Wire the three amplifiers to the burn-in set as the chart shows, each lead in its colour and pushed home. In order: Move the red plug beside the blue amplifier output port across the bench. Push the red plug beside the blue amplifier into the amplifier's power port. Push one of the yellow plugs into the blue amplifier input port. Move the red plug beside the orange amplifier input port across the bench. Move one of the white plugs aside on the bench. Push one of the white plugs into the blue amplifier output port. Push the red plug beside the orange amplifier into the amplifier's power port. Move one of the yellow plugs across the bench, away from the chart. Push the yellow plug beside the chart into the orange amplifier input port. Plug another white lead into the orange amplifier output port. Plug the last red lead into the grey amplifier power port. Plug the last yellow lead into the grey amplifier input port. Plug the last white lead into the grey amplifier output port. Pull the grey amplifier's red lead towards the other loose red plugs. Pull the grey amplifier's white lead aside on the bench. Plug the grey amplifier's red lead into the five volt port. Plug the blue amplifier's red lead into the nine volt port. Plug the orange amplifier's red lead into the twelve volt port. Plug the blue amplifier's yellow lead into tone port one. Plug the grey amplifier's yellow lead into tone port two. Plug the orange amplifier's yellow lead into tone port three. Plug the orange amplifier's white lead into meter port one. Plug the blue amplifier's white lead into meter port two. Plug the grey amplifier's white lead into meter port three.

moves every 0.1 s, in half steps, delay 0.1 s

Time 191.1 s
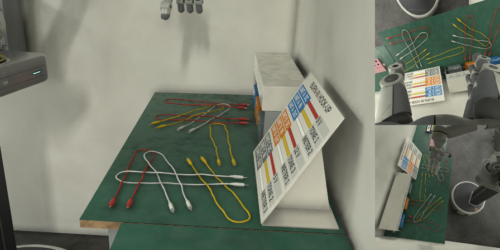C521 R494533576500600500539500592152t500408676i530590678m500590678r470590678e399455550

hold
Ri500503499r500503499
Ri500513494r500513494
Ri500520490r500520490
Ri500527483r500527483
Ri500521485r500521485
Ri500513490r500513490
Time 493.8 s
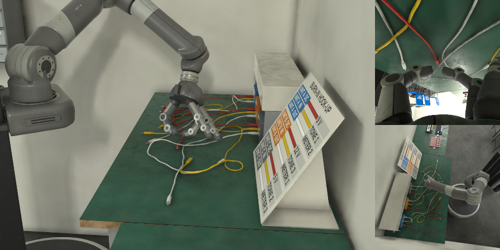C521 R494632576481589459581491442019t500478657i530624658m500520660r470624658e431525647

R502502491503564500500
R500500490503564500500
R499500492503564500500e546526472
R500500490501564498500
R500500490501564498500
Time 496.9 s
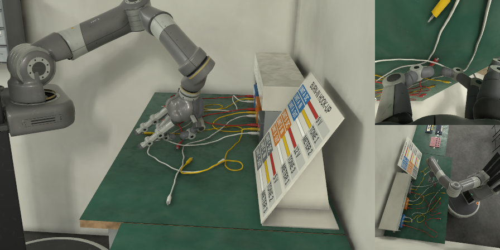C521 R493632569478592534408493461013t500480657i530623659m500517659r470623659e459542628

R506500509500440500500i500502498
R504500508500436500500
R504500508500436503500r500503497
R504500508500436503500i500503497
R504500508499436502500
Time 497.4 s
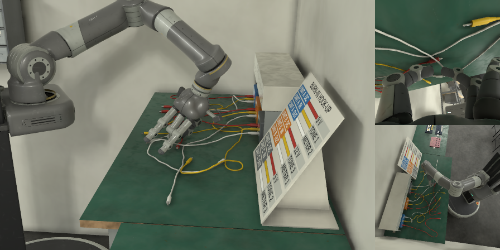C521 R493632571461591516447492416015t500480658i530623659m500518660r470623659e457538628

R503498510499436502500e478494529
R500500510499436502500
R500502510499436502500
R501500508499436502500
R501498508499436502500
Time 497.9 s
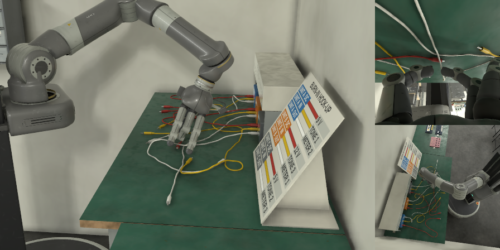C521 R494632573458590490507492401015t500480658i530622659m500518660r470622659e451535635

R500500510499436502500
R498500509497436500500e454484535
R500498507497436500500e449482534
R498498509497436500500
R498500509497436500500
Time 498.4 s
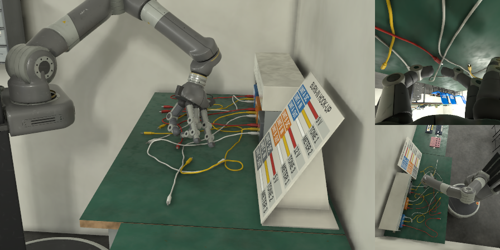C521 R494632575471589466565492424015t500480658i530622659m500518660r470622659e439529643

R500500507497440500500
R500500507499446502500
R498500506500454500500
R498500503498466499500
R499502502498474499500e478490506
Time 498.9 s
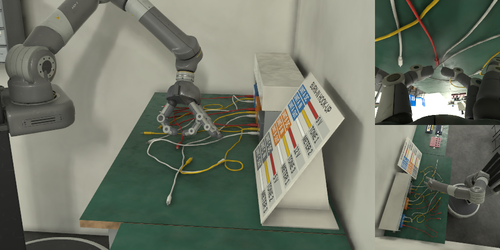C521 R494632576492589455594492466015t500480658i530622659m500518660r470622659e426520646

R500502503500484500500
R500500500500492500500
hold
hold
hold
hold
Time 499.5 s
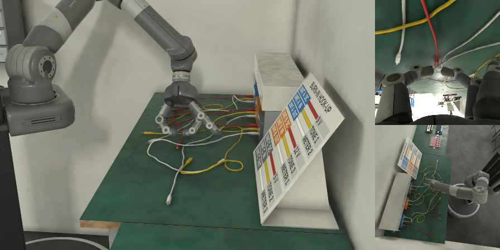C521 R495632576497589454597491477015t500480658i530622659m500518660r470622659e423518647

hold
R500500500500506500500t500498500m500502500
R501498498500516500500
R500498497500526500500
R501498496500534500500
R501500496500544500500
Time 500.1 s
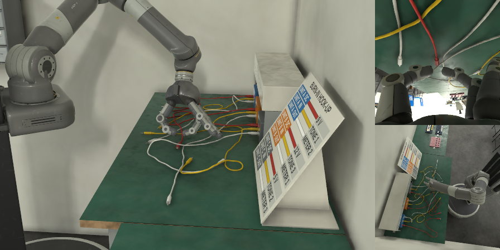C521 R494632576490589455592491463019t500478658i530622659m500520660r470622659e425520647

R502500494503552500500
R502500494503560500500
R502500491503564500500
R502502491503564500500
R500500490501564498500
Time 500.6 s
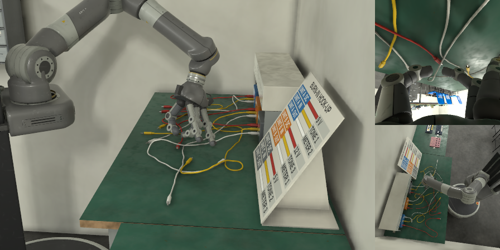C521 R494632575469589467559491420019t500478658i530622659m500520660r470622659e437528644

R499500492501564498500e546526472
R499500492503566500500
R500500490503564500500
R500500490501564498500
R499500492501564498500
